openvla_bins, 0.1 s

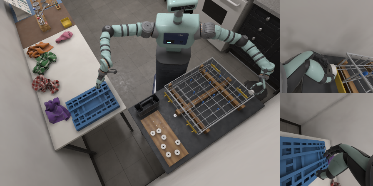R -299 -67 1186, -21 28 94, -47 81 -35, 45, tips 13 10 105, 20 68 105, 6 68 105. L 872 -14 1201, -82 52 25, -51 -85 13, 29, tips 13 -18 104, 20 -60 105, 6 -60 105. Base. Camera 2101, -10 -44 -89

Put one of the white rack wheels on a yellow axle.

128 128 128 128 128 128 143 128 128 128 128 128 128 128 128 128 124 133 134 128 124 128 44 128 128 128 128 128 128 128 128 128 128 128 128
